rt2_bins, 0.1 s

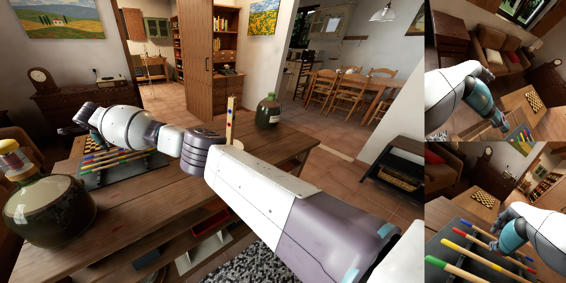R 1036 156 95, 14 2 -99, 99 6 14, 22, tips 21 37 153, 33 79 155, 9 79 154. L 649 532 359, 78 -36 -51, -23 -92 31, 119, tips 21 14 152, 30 -130 154, 6 -130 154. Base. Camera 244 -39 524, 75 -37 -55, -44 -90 0

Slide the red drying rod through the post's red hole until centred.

0 127 128 121 128 128 128 209 128 128 128 128 128 128 128 128 128 128 128 128 128 128 128 0 128 128 128 128 128 128 128 128 128 128 128 128
